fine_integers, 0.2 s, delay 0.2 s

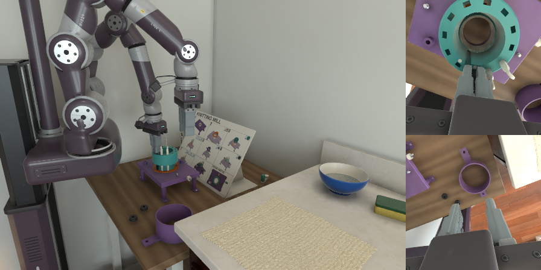R 329 -234 353, 0 0 -100, 1 -100 0, 36. L 296 63 184, 4 2 -100, 50 -87 0, 7. Base. Camera 84 -978 599, 35 88 -32, 93 -37 1
32911,-23373,35258,-31372,-90,59,3638,29591,6290,18418,-30227,-8086,-768,686,0,0,0

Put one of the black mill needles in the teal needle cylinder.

32921,-23395,35249,-31378,-90,72,3638,29657,6252,18461,-30222,-8086,-760,2186,23,7,-5
